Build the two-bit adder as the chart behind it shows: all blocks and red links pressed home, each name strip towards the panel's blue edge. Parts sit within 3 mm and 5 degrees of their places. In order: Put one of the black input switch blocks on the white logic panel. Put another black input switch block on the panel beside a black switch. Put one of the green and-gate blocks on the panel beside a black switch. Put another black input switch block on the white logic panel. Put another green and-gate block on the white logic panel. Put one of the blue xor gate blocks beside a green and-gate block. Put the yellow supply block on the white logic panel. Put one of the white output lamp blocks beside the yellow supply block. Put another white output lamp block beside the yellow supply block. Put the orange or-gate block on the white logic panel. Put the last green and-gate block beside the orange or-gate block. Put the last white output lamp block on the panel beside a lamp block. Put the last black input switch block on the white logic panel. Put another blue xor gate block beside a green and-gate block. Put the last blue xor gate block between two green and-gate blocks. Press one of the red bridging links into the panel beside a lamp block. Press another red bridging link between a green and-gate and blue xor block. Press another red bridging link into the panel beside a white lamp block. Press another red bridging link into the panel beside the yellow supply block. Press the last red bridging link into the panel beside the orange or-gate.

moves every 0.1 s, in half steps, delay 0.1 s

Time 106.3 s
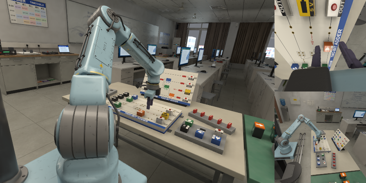C518 R529581440500600500477500403046e472483404

R605498467500424500500
R604498467500424500500e595496485
R604500467501424498500
R602508466499424497500
R599514467501426498500
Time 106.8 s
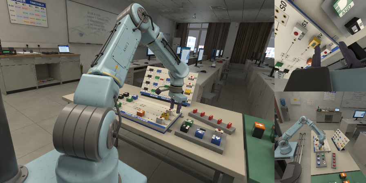C518 R557581431499600500548500412046e500482398

R578522475500432500500
R549528485500442500500
R523524493501460498500
R507512498
hold
